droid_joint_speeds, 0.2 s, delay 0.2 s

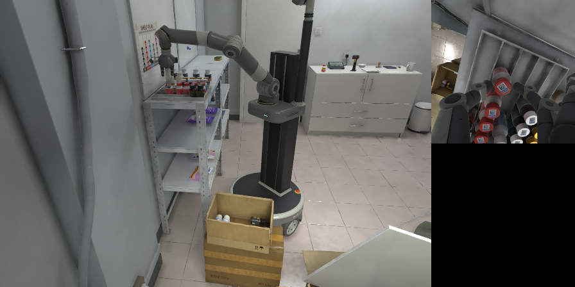R joints -3 44 -67 63 -1 111 27, 591 -344 1181, -2 -10 -99, -43 -90 10, 43, tips 0 -34 176, 30 124 157, 0 32 178, -30 125 157. Torso joints 740. Base. Camera 1325 1140 1577, -53 -72 -46, -80 60 -3

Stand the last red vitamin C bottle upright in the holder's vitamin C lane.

[0.00, 0.00, 0.00, 0.00, 0.00, 0.00, 0.00, 0.72, 0.000, 0.000, 0.000, 0.000, 0.000, 0.000, 0.000, 0.000, 0.000, 0.000, 0.002, -0.005, 0.000, 0.000, 0.000, 0.00]
